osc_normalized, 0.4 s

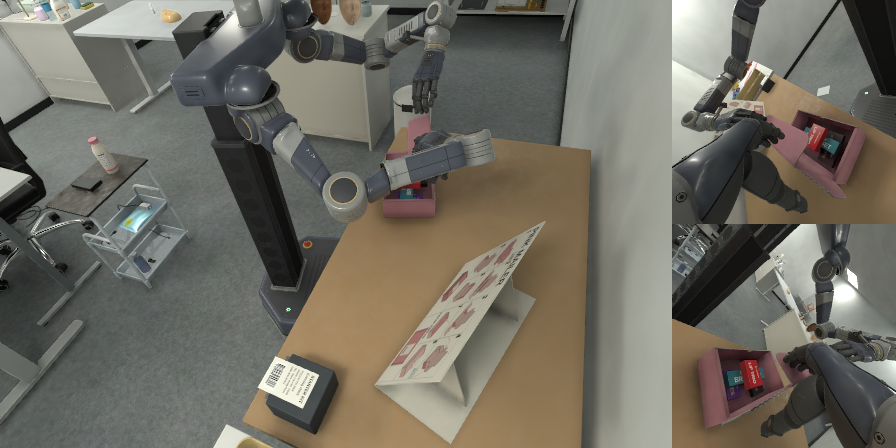R 488 -112 993, -1 40 -91, -71 64 29, 91, tips 15 -7 124, 21 100 125, 4 100 126, -13 100 122, -28 98 105. L 470 126 1042, 15 -12 -98, 43 90 -5, 91, tips 15 7 125, 21 -100 125, 4 -100 125, -12 -100 121, -28 -100 105. Base. Camera 478 -989 1694, -22 66 -72, 98 18 -13

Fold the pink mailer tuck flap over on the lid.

[0.001, -0.002, -0.001, 0.000, 0.000, 0.000, -0.85, 0.000, 0.000, 0.000, 0.000, 0.000, 0.000, 0.000, 0.003, -0.008, 0.000, 0.000, 0.000, 0.000, 0.000, 0.000, 0.043, -0.024, -0.175, -0.206, 0.017, -0.255, -0.90, 0.000, 0.000, 0.000, 0.000, 0.000, 0.000, 0.000, 0.000, 0.000, 0.000, 0.000, 0.000, 0.000, 0.000, 0.000, 0.000, 0.000, 0.000]
